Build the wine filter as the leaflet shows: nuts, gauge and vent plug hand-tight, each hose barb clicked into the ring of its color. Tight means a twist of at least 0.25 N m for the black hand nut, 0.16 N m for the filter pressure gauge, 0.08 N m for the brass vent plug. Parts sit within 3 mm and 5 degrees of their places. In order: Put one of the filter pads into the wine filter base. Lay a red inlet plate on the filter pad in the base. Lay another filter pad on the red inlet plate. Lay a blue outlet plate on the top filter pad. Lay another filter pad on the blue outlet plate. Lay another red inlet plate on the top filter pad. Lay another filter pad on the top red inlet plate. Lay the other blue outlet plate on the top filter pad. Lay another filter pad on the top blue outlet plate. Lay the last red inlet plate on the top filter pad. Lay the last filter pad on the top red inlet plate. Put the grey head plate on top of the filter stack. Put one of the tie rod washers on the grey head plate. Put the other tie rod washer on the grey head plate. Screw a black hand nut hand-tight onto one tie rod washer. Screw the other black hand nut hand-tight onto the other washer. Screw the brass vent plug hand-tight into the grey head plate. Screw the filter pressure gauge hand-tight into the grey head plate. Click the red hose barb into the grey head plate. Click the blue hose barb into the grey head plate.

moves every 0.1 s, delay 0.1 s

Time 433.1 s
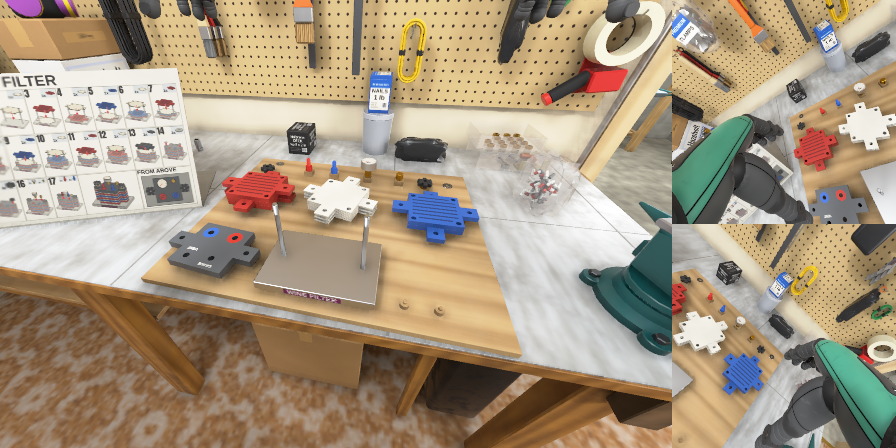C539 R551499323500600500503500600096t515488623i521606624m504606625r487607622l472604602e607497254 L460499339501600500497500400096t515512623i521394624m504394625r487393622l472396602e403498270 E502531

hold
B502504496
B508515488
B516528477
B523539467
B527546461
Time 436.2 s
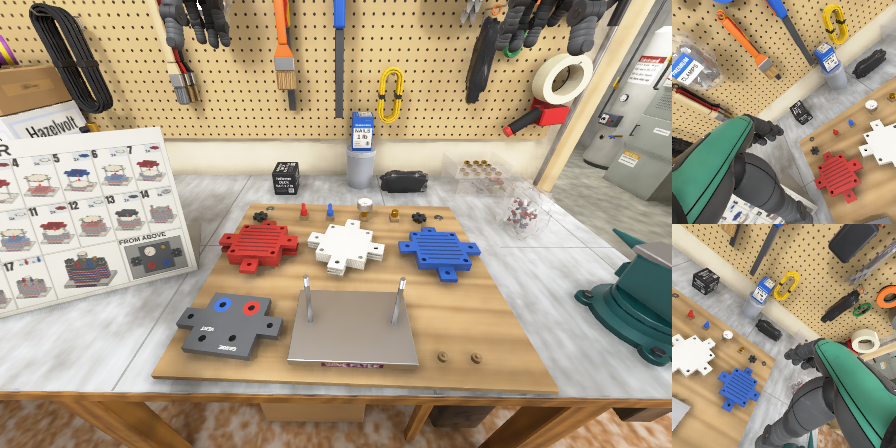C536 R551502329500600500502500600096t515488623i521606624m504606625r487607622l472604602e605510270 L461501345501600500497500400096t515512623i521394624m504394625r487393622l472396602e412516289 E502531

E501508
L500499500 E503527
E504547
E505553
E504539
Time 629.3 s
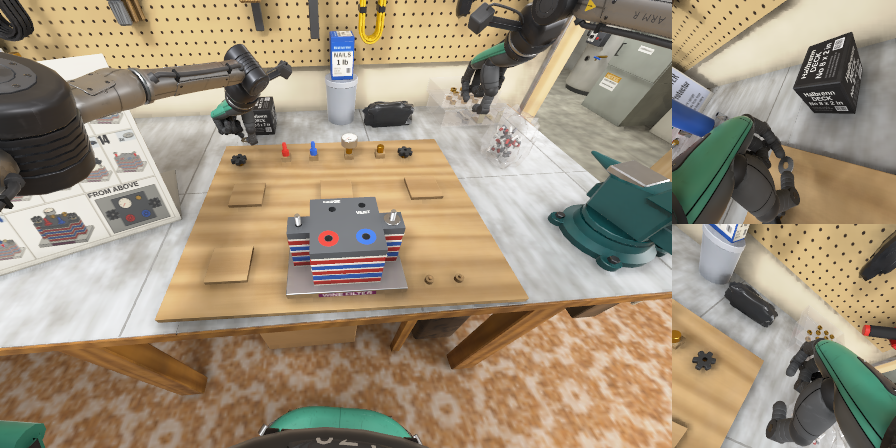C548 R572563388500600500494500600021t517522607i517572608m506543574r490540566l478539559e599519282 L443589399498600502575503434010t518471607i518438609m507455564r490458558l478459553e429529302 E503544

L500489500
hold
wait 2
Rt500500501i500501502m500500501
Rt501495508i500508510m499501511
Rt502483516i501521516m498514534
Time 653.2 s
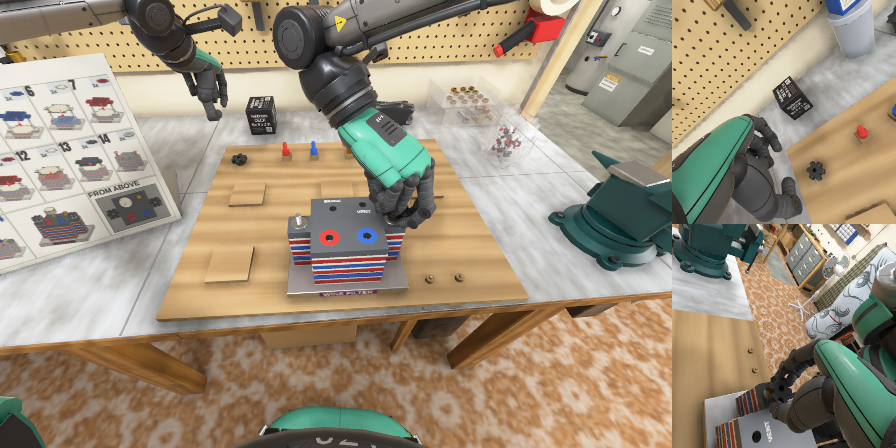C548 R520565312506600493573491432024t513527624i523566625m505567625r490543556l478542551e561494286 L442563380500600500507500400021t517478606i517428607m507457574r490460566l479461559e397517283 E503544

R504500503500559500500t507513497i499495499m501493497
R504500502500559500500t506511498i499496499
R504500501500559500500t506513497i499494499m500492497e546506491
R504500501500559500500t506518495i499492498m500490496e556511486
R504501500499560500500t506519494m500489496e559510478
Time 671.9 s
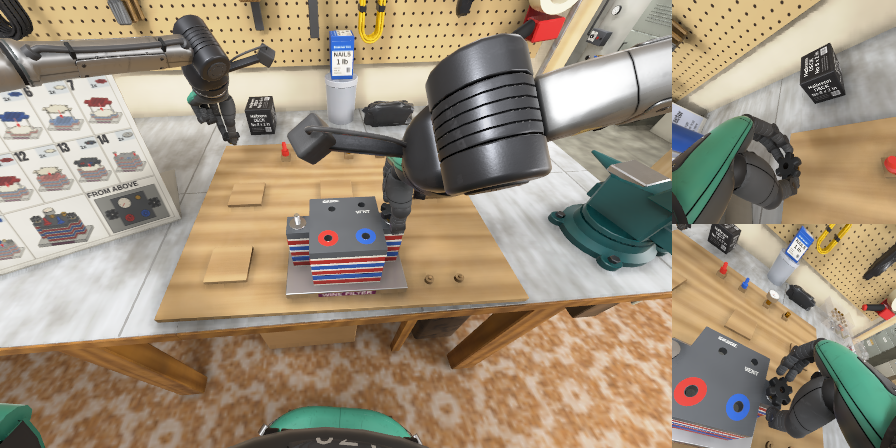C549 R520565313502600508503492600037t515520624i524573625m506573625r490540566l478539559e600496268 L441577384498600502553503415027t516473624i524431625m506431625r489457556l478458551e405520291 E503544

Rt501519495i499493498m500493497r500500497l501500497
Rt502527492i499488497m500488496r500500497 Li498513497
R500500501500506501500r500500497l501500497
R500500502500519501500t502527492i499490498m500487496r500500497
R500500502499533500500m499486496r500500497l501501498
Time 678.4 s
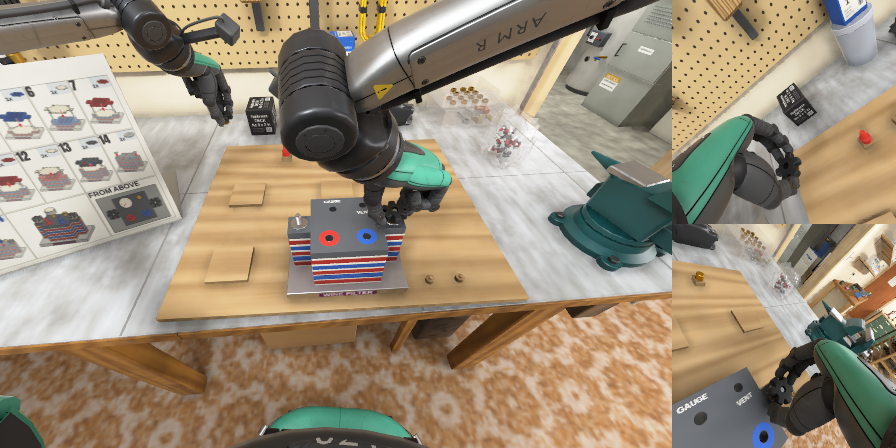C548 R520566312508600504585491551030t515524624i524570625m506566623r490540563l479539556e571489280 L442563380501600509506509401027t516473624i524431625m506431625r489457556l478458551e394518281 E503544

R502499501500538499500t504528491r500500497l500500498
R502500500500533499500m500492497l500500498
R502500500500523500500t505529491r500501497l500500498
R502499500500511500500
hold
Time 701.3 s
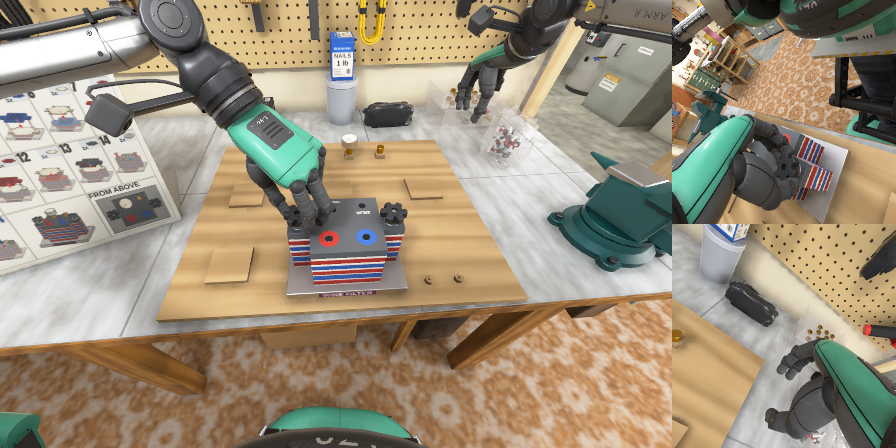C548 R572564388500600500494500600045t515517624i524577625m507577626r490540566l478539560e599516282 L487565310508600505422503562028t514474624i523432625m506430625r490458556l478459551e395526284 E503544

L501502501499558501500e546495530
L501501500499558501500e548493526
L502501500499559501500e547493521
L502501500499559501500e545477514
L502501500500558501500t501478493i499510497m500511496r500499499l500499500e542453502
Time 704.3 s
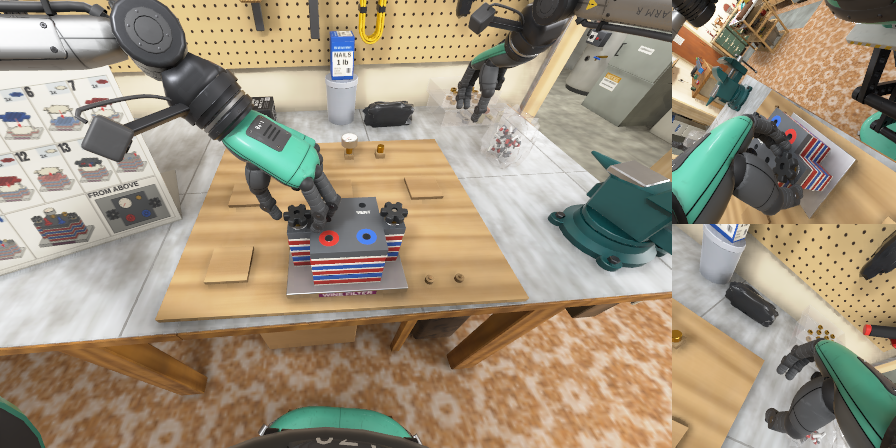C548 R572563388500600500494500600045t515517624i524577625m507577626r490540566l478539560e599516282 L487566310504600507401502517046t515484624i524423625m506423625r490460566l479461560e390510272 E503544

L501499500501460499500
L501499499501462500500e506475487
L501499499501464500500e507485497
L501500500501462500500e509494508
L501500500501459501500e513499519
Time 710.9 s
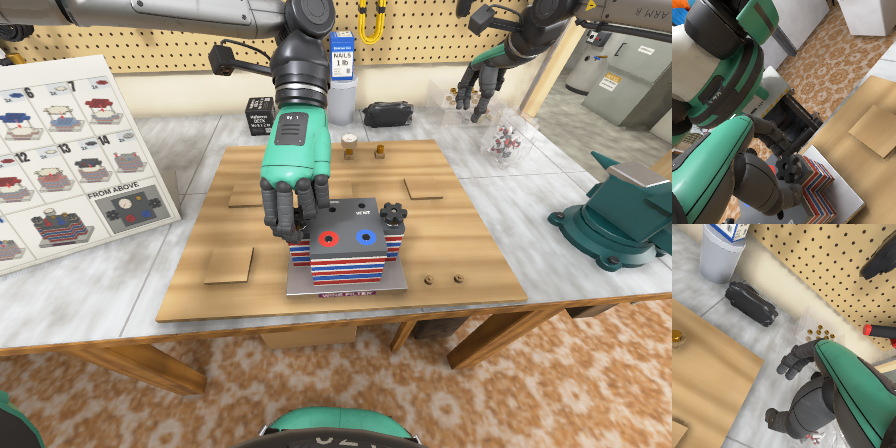C548 R572564388500600500494500600045t515517624i524577625m507577626r490540566l478539560e598516282 L487566310508600496506503600045t515483624i524424625m506423625r490460566l479461560e419506294 E503544

L499500498500442499500
L500499498500442499500
L501499498501442499500e458507464
L501499498501442500500
L501499499501447499500e475493465
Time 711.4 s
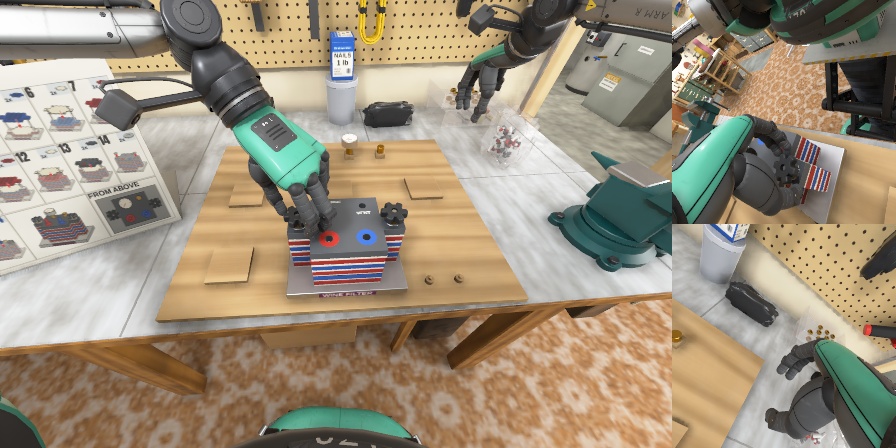C548 R572564388500600500494500600045t515517624i524577625m507577626r490540566l478539560e598516282 L487566309506600505415503553045t515483624i524424625m506423625r490460566l479461560e395511279 E503544

L502498499501453499500
L502499499501457499500
L502499499501460499500e502472480
L501499499501463500500e507473486
L501499499501464501500e508484497
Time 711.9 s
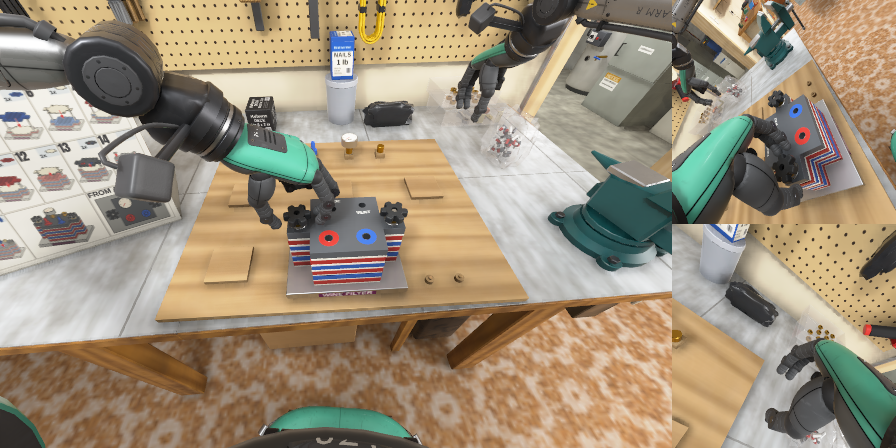C548 R572564388500600500494500600045t515517624i524577625m507577626r490540566l478539560e598516282 L488566309501600508405503469045t515483624i524424625m506423625r490460566l479461560e388503265 E503544

L501500500501462501500e509495509
L500499501501459501500e513498519
L500499501501456500500e524492525
L501499501501450500500
L502499501501445501500e558465524
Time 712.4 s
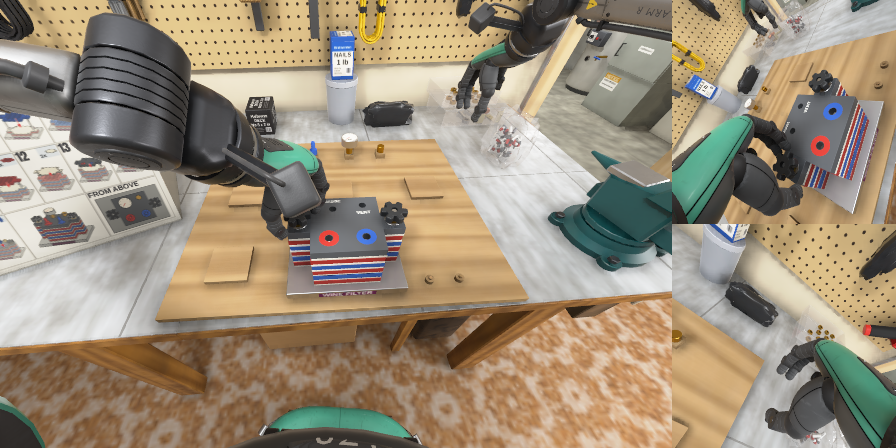C548 R572563388500600500494500600045t515517624i524577625m507577626r490540566l478539560e599516282 L487566309494600506451502413045t515483624i524424625m506423625r490460566l479461560e395498270 E503544

L502499501501442502500
L501499502501442502500e566475518
L500499501501442501500
L499499501500444501500t500497500i500502500m500503500e554488508
L499499500500453501500t500492500i500508500m500508500
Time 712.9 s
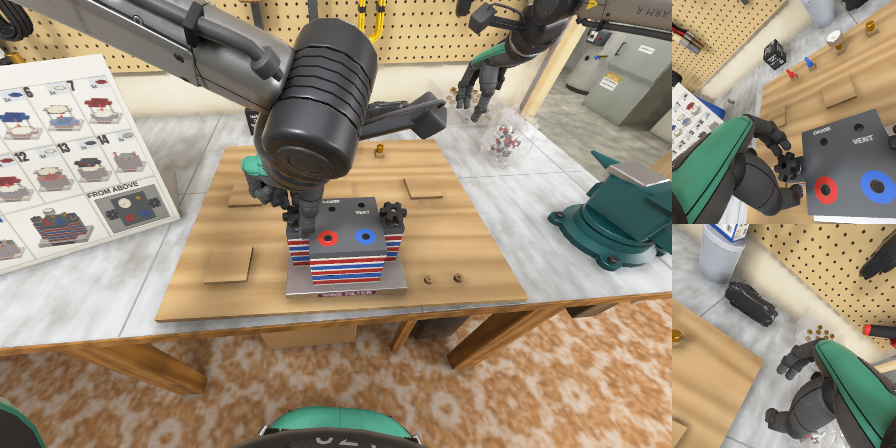C548 R572563388500600500494500600045t515517624i524577625m507577626r490540566l478539560e598516282 L488566310492600499551503414045t515483624i524424625m506423625r490460566l479461560e426484281 E503544

L500499500500464501500t500499500i500500501m500500501
L500500499500480501500t500492499i500503500m500503499r500500499l500500499
Lt501482496i499507498m500507497r500500497l500500497
Lt502472492i499514496m499514495l501500497
L499499500499504500500r500500497
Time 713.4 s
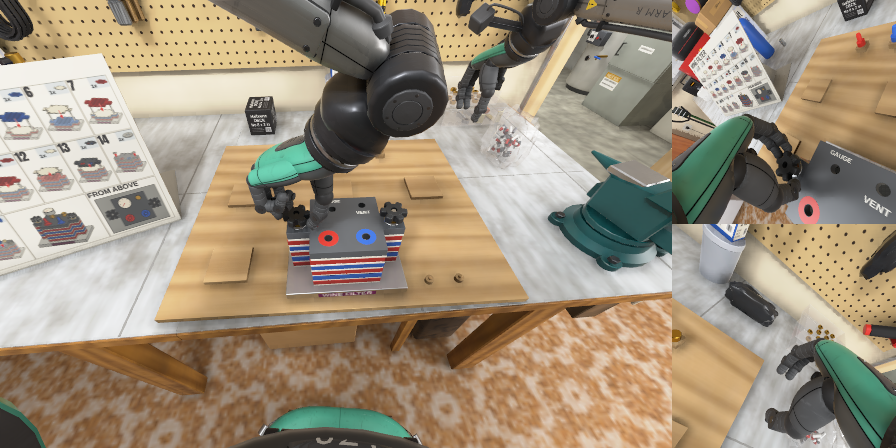C549 R572564388500600500494500600045t515517624i524577625m507577626r490540566l478539560e598516282 L488566310493600494588504453033t515476623i524428625m506428625r490460565l479461558e438483283 E503544

L499499499499516500500i498514497m500514496r500500497l501499498
L500500498500530500500t500477493l500500498e482496493
L500500498500544500500t500481495i498511498m500511497r500500497l500500498
L500500498500554500500t500478493i499513497m500513496l500500498e456502487
L500500498500558500500t500477492r500499497l500499498
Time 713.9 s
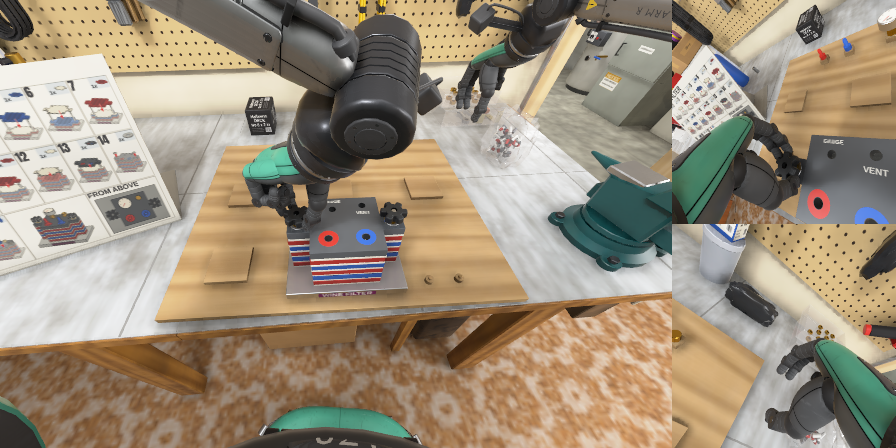C548 R572564388500600500494500600045t515517624i524577625m507577626r490540566l478539560e598516282 L488566310491600497562503422028t516473623i524430625m506430625r490460560l479460555e430483281 E503544

L500501497499558500500l500499498e438520484
L500501497499558500500t501477492i498513497l500499498
L500501497500558499500m499514495r499499498e438537478
L500501497500553499500
L500501497500548499500
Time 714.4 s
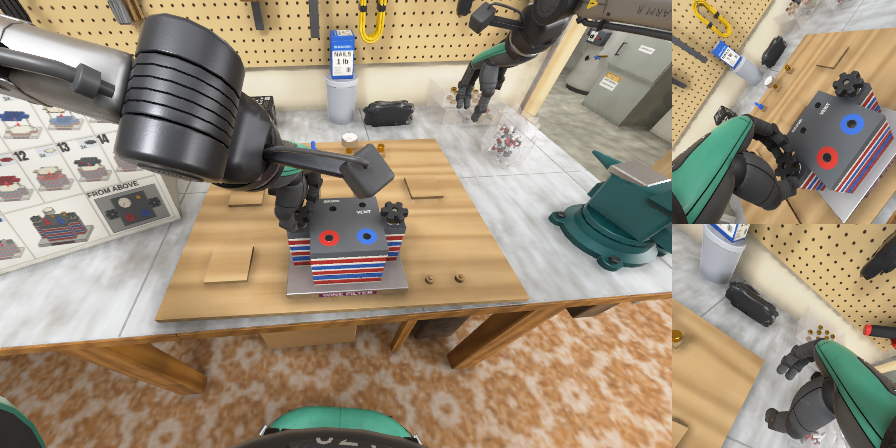C549 R572563387500600500494500600045t515517624i524577625m507577626r490540566l478539560e599516282 L488565310493600506462503408028t514473623i524431625m506430625r490459557l478459552e399494271 E503544

L500501498499545500500t503477492r500498499l500499499
L500501498499543500500
L500501498500542499500e489534504
L500501498499544499500e493540513
L500502499499546500500e501540521
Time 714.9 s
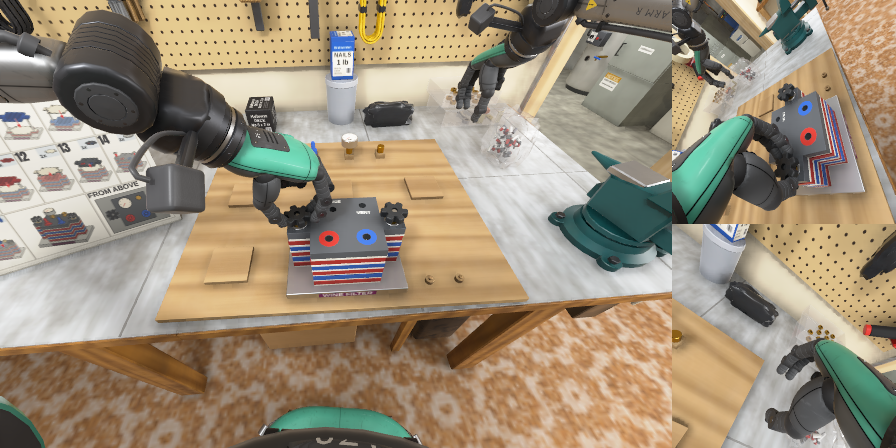C548 R572564388500600500494500600045t515517624i524577625m507577626r490540566l478539560e598516282 L487566310499600510406503466027t514473624i524432625m505430625r490457555l478458551e386512268 E503544

L500502499499549500500
L500502499499554500500
L500502499498558500500
L500501499498559500500
L500501500499559501500
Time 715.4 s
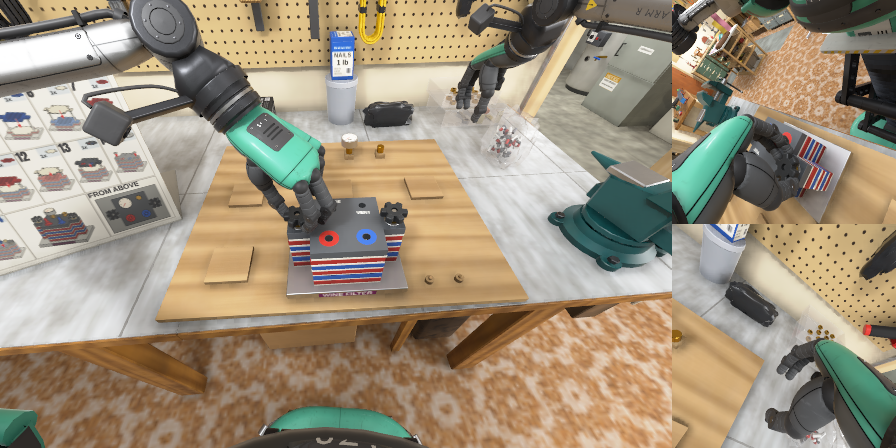C548 R572564388500600500494500600045t515517624i524577625m507577626r490540566l478539560e598516282 L487566310507600506417503555027t515474624i524432625m505431624r490457555l478458551e393525282 E503544

L501501499499558501500t503475491i498510497m501511496e546500533
L501501499499558501500e548494528
L501501500499559501500e548492523
L501501500499559501500e545483516
Re500500500 L502501499500558501500e542465507
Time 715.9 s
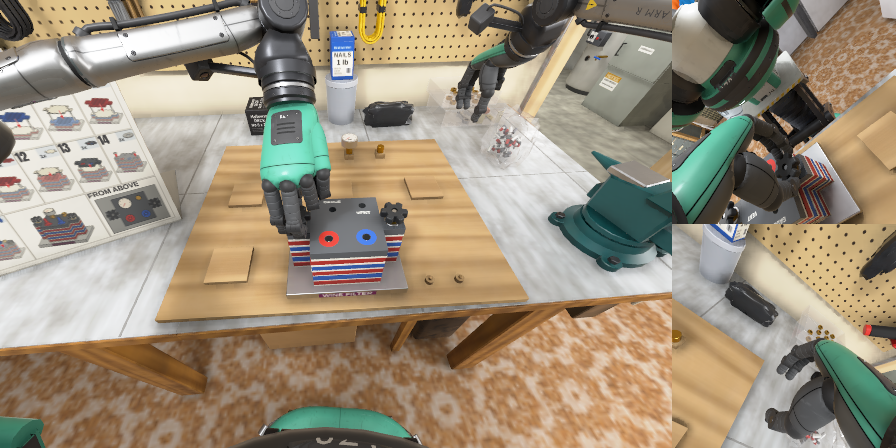C548 R572564388500600500494500600045t515517624i524577625m507577626r490540566l478539560e598516282 L487566310509599496509503600028t516474623i524432625m506431624r490457555l478458551e416524298 E503544

L501500499500554502500t500485496i499507498m500507498e538453498
L501500499500546502500t499498500i500502500m500501500e529458493
L500500499500533501500t499501500i500499500m500499500e520473494
L500500499500517501500t499501500m500499500
Lt498501500i499498500m500498500
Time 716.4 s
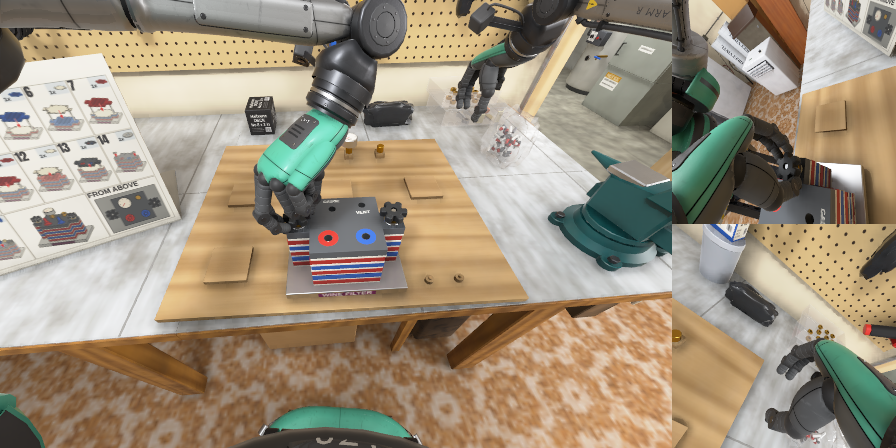C548 R572563388500600500494500600045t515517624i524577625m507577626r490540566l478539560e598516282 L487566310503600491583503556030t518475624i524430625m506430625r490457555l478458551e432506298 E503544

Lt498502500i500498500m500497500
Lt498507500i500494500m500494500r500502502l500501502
Lt497508500i500495500m500496500r500501504l500501503
Lm500497500r500502507l501502506
L500500499500493500500t499502500r500501506l501501503
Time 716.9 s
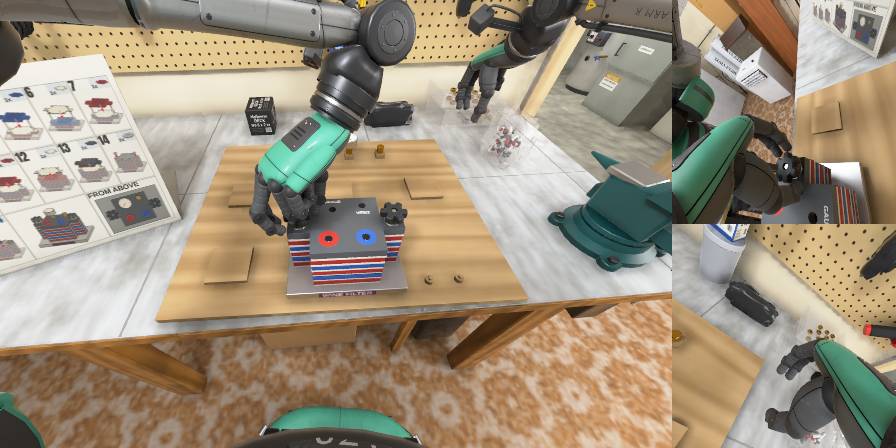C548 R572564388500600500494500600045t515517624i524577625m507577626r490540566l478539560e598516282 L487566310501600491585504552043t516482624i524425625m506424625r490458558l478459552e433506297 E503544

L499500500500480500500r500500504e495500499
L499500501500465500500t500499500r500500502l500500502
L499499500500454499500r500500502e480501496
L499500499500447499500
L498500499500445500500r500500502l500500502e465499488
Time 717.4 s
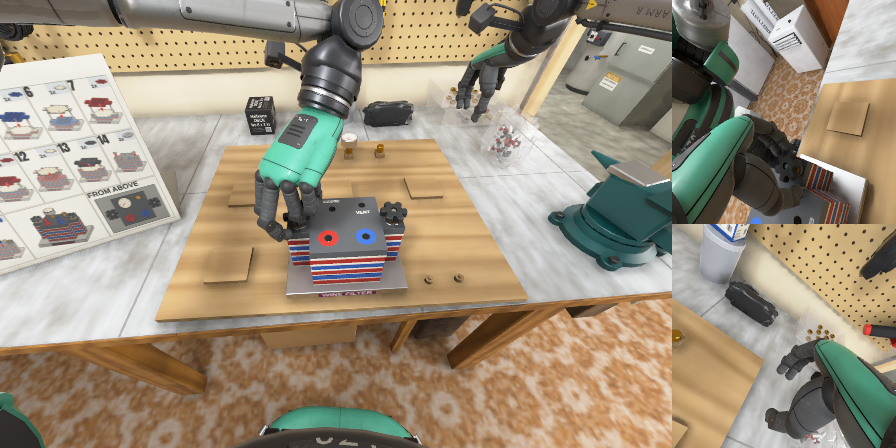C549 R572563388500600500494500600045t515517624i524577625m507577626r490540566l478539560e598516282 L487566310505600492553504585046t515484624i524424625m506423625r490459564l478460557e428506296 E503544

L498500498500445500500r500501501e456507485
L500499498501445499500e449519483
L500500498500444499500l501501501
L500500499500444499500e454504469
L500499498501445499500
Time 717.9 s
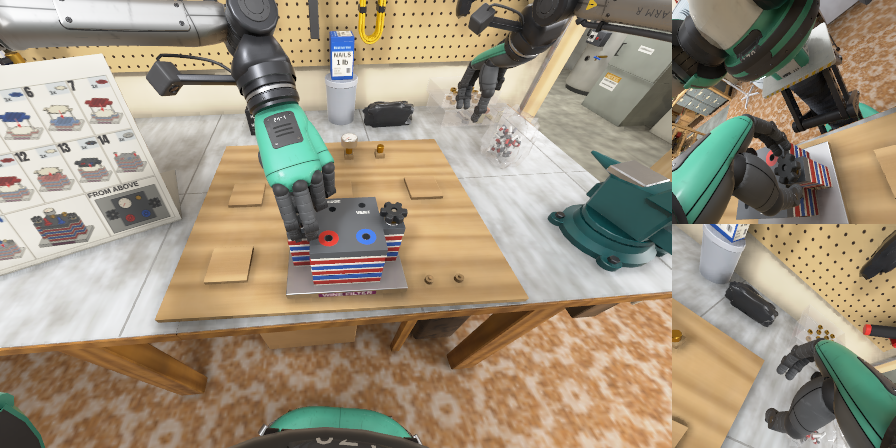C548 R572564388500600500494500600045t515517624i524577625m507577626r490540566l478539560e598516282 L487566309508600501455503589045t515484624i524424625m506423625r490460566l478460559e406511288 E503544

L501499498501445499500e464494462
L501499498501446499500
L501499498501449499500e482485466
L502499499501453499500
L502499500501459499500e500471475
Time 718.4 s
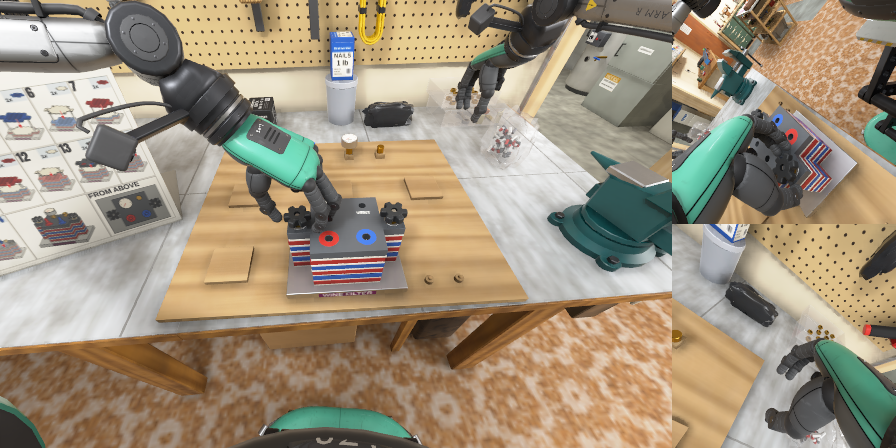C548 R572564388500600500494500600045t515517624i524577625m507577626r490540566l478539560e599516282 L487566310503600508401502510045t515484624i524424625m506423625r490460566l479461560e390507270 E503544

L501499499501463499500
L501499499501465500500e513468484
L501499499501466500500e513478493
L501499500501466500500e513486502
L500499501500465500500e514492510
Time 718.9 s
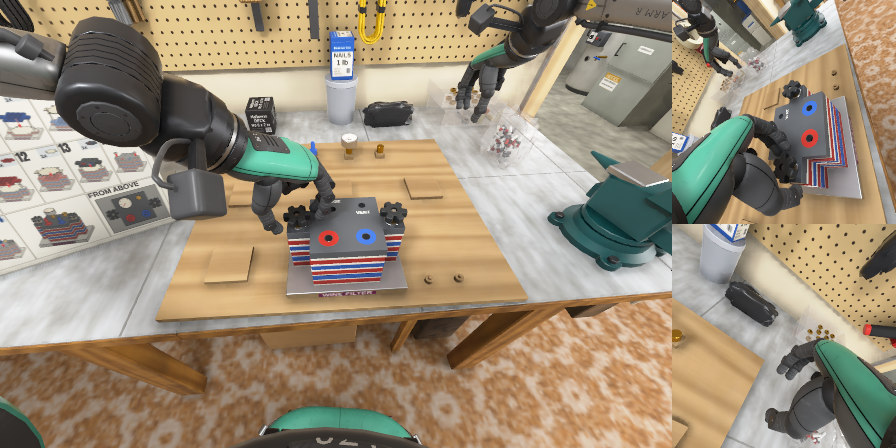C548 R572564388500600500494500600045t515517624i524577625m507577626r490540566l478539560e598516282 L487566309498600508418503443045t515484624i524424625m506423625r490460566l479461560e393492261 E503544

L500500501500458501500e520496523
L501500501500450501500t500499500i500501500m500501500e530497535
L502499501501453500500t500493500i500507500m500506500e538492532
L501499501501462500500t500489500i500511500m500511500
L500500500500476501500t500494500i500502500m500502500l500500499
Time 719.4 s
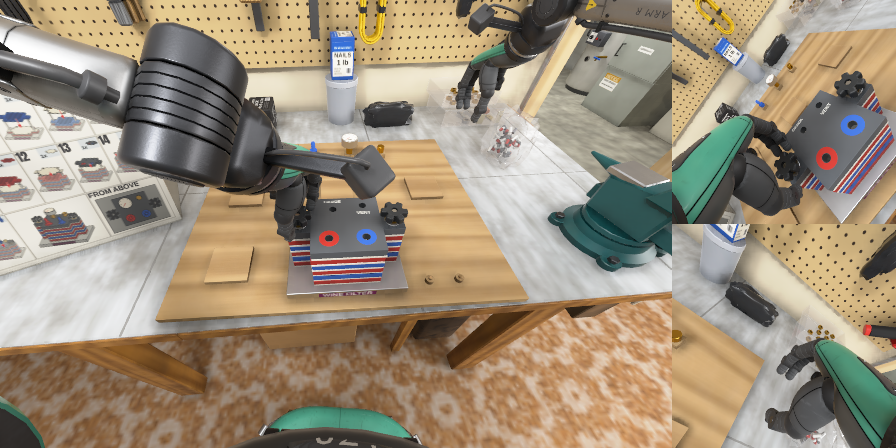C548 R572564388500600500494500600045t515517624i524577625m507577626r490540566l478539560e598516282 L488566310493600505481503402042t515482624i524426625m506425625r490460566l479461560e406489273 E503544

L500500499500490501500t501487497i499505498m500504498r500499498l500500498
L499500498t502478494i498509497m500510496r500500497l500500497
L498500499500501500500t502479494i499511498m499512496r500500497l501500497
L499500499500511500500t501487496i499508498m499509497r500500497
L499500498499525500500t500484496i499510498m499510497r500500497l501499498
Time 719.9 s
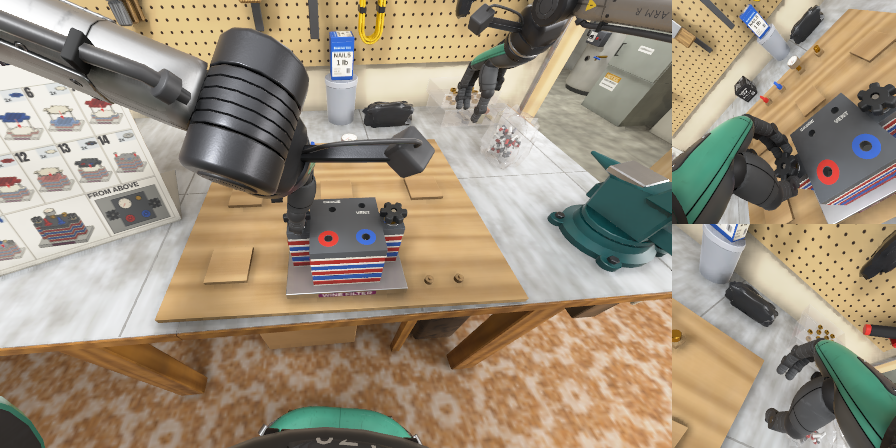C548 R572564388500600500494500600045t515517624i524577625m507577626r490540566l478539560e598516282 L488566310491600503502504400028t516473623i524430625m506429625r490460563l479461557e413486275 E503544

L498500498499539500500t500482494i499511497m500511496r500500497l500500498e457525485
L497500498500548500500t500481494i499512497r500500497l500500498
L498500498500549499500t500477493i498515497m500511497r500500497l500500498
L498500499500545499500t499478493i498516496m500512497l500499498
L499500500500543499500
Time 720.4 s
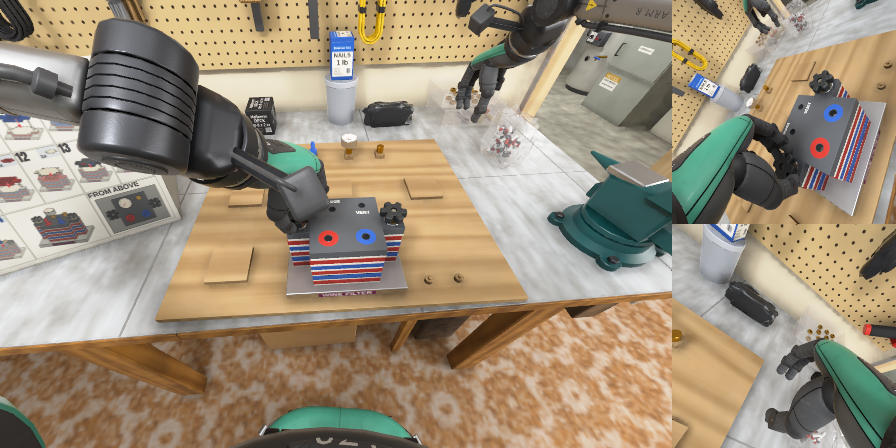C548 R572564388500600500494500600045t515517624i524577625m507577626r490540566l478539560e598516282 L488566309495600507438503421025t517471623i524431625m506432624r491460559l479461553e393500269 E503544

L499501501500542500500t499477492i497515496m500514496r500499499l500499499e484533500
L500501501500543499500t499476492i498510497m500515495l500499499e490537508
L499501501500545499500e497538515
L499501502499549500500m501513496r499499499l500499499
L500501502499553500500t499479494i499506499m501510497
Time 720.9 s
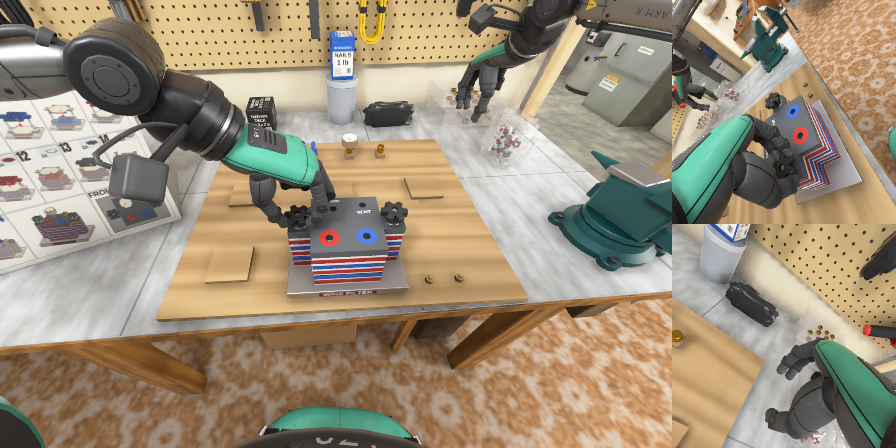C548 R572563388500600500494500600045t515517624i524577625m507577626r490540566l478539560e599516282 L487566309501600509401503488021t516471624i524438624m505433624r491459557l478459552e386517270 E503544

L501501502499555499500t498482495i499505499m501509498r499499499
L501501502499556499500t498485496i499503499m500508498r500498499
L502502502499556499500t497489497i499501500m501506499e537505536
L503502501499556500500t497492498i499499500m501504499
L503501501499557500500t496494498i499498500e546502532
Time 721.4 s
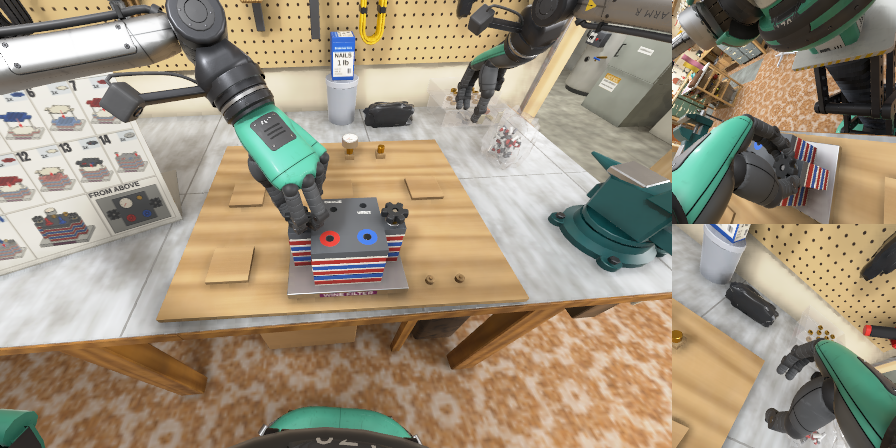C548 R572564388500600500494500600045t515517624i524577625m507577626r490540566l478539560e599516282 L487566309509600503436503577022t516472624i524438625m506433625r490457556l478458551e399523287 E503544

L504501501499557500500t496495499m501503499r500500501l501500501e546496526
L504501500500556500500t496494498r500501502l501501502e545494521
L505501499500556500500t496488497i499500500m500506498e542489515
L505501498499556501500t496482495i499504499m500509497e541472507
L504500497499553501500t497488497i499503499m500506498e538458499
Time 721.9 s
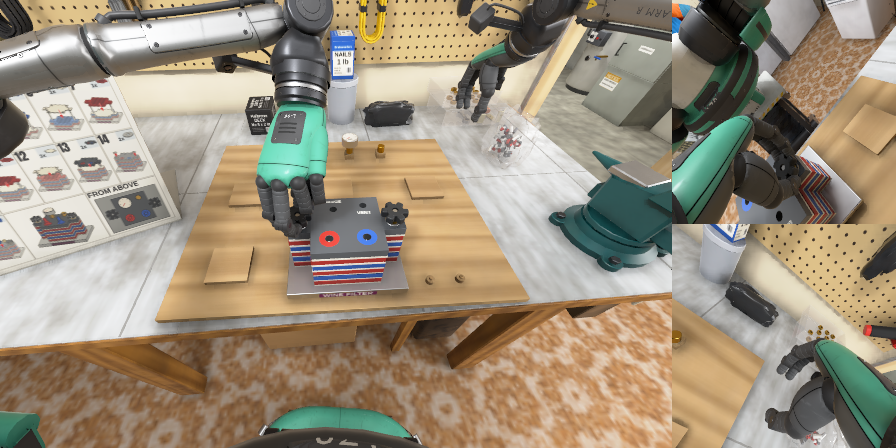C549 R572564387500600500494500600045t515517624i524577625m507577626r490540566l478539560e599516282 L487566310508600495532503595023t517473624i524437624m506433625r490458558l479459552e421521299 E503544

L504500497499545501500t499499500i500501500m500501500r500500499l500500499e529462494
L503500496499533500500t499502500i500499500m500499500e519474494
L501500496500517500500t498503500i500499500m500498500
Lt496503500i499498500m501497500
L501500497t495504500i499497500m501496500
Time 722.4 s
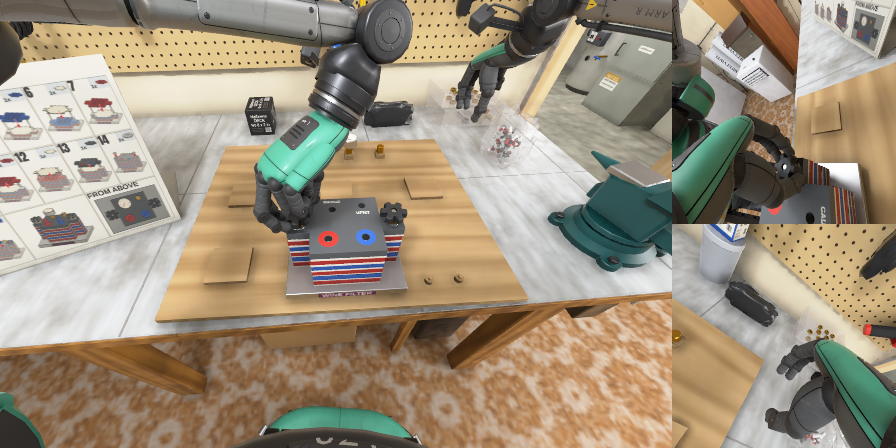C548 R572564388500600500494500600045t515517624i524577625m507577626r490540566l478539560e598516282 L487566310502600491585503553024t522474624i525436625m505433625r490458557l478459552e433506297 E503544

Lt494509500i500489500m501490500r500500502l500500502
Lt493511500i500485500m501490500r500500504l501502503
Lt494509500i499484501r500501503l500501505
Lt498502500i499494500m500499500r500503504l500501503
R499498500 L500500500499497500500t500498500i499501500r500502504
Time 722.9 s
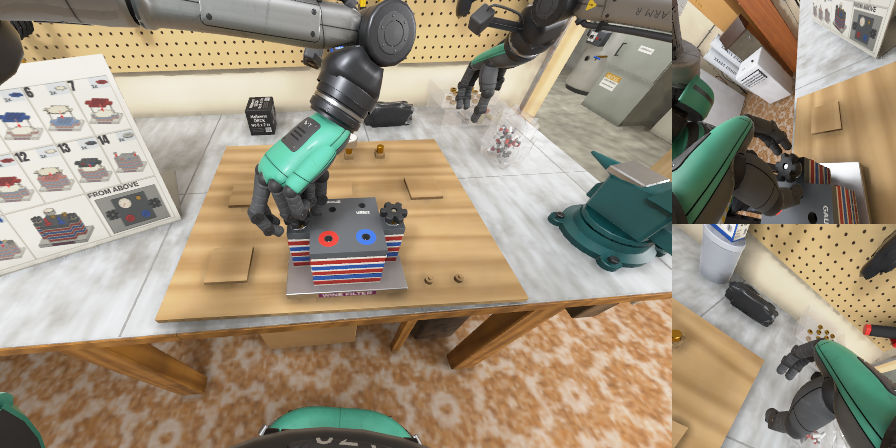C548 R572564388500600500494500600045t515517624i524577625m507577626r490540566l478539560e598516282 L487566310501600491585503552049t514485624i524422625m507421625r490459560l479461555e433506298 E503544

R499493501 L500500501500485500500t501497500i500503500m500502500l500500502
R496489501t500503500i500497500m500496499 L499500500500471500500e489501498
R484495501t500505500i500495500m500494499 L498500499500458499500r500499502
R471506501501500500500i500495500 L499500499500449499500l501500502e472501493
R462516502t500504500i500496500m500497500 L498500499500446500500
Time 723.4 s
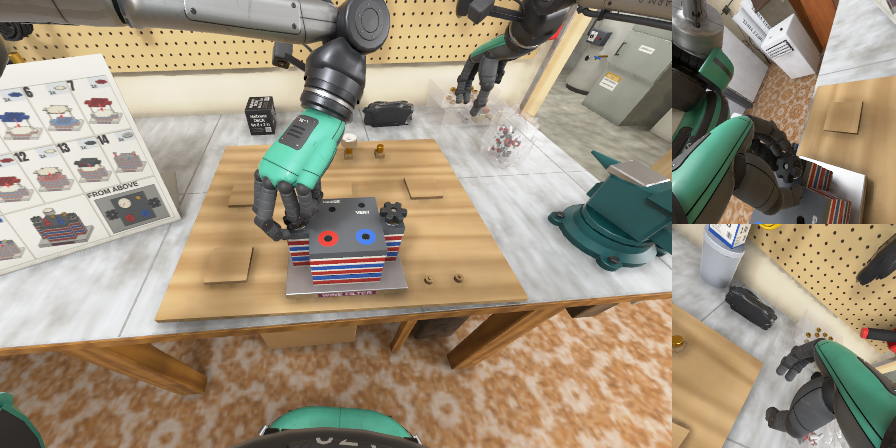C548 R569561388500600500494500600040t515519624i524574625m507574625r490540566l478539560e597515283 L487566310505600492559503581046t515483624i524423625m507423625r490460565l478461558e429506297 E503544

R458521503501500500500t500503500r500500499 L499500499500445500500
R457523504501500500500t501512498i499494499m499494499r500500497l501501498 L499501499500445499500e452514484
R456522504502500500500t500502500i500498500m500499500r500500499l501500500 L500500499501445499500
R456522503502500500500t500498500i500501500r500500501 L500499498501444499500
R458521502l500500501 L500499498500444499500
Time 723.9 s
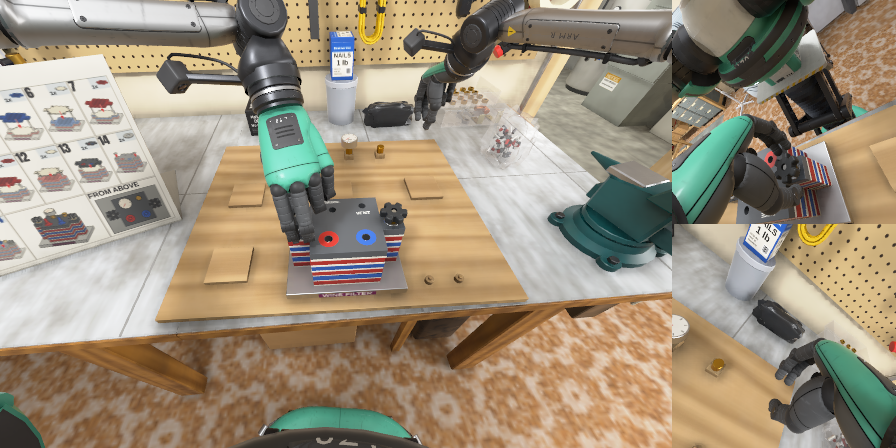C548 R547572390500600502494498600024t516528623i523567625m506568624r490540564l479539559e588517288 L487567310508600500462503593046t515483624i524423625m507423625r490460566l479461560e408510289 E503544

R462519502502500500500 L500499498500445499500e461498463
R469517502i500501500 L501499498501446499500
R481515501 L502499498501448499500e476488464
R492512501 L502499499501451499500
R498507500 L502498499501456499500e496473472
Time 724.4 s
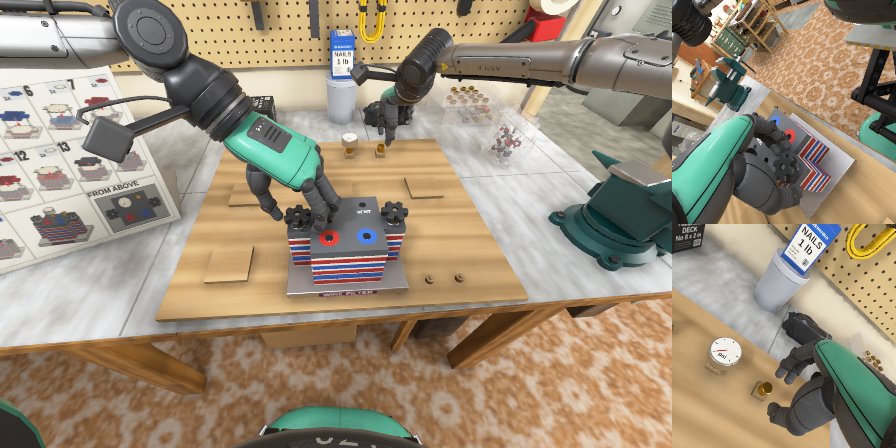C549 R529582391500600504494496600032t515523624i524570625m507570625r490540566l479539560e578520294 L487566309504600507401502517046t515483624i524423625m507423625r490460566l479461560e391508272 E503544

L502499499501462499500
L501499499501465500500e512467482
L501499499501466501500e513473489
R500500500 L501499500501466501500e513483499
L501500500501465500500e512491508
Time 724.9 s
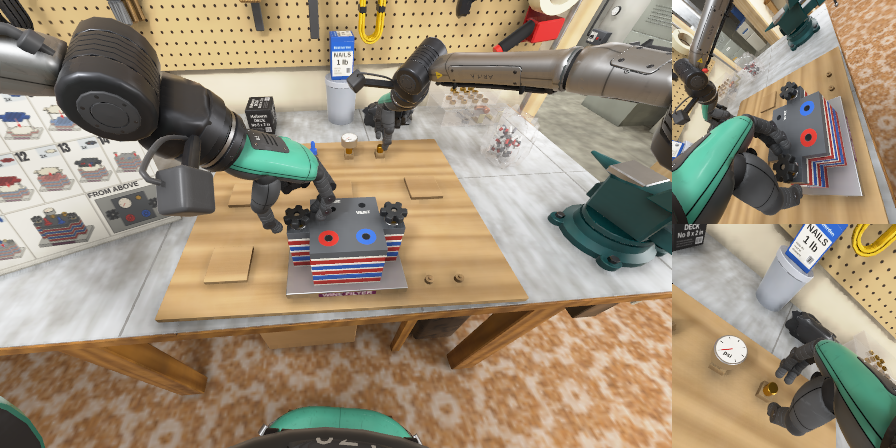C548 R528584391500600504494496600032t515523624i524570625m507570625r490540566l479539560e577521294 L487566309498600508415503448046t515483624i524423625m507423625r490460566l479461560e393493261 E503544

L500500501501461500500e516495518
L500500501501453501500e526497531
L501499501501451500500t500495500i500504500m500504500e535496535
L502499501501458500500t500490500i500510500m500510500
L501499500500470501500t500489500i500511500m500511500
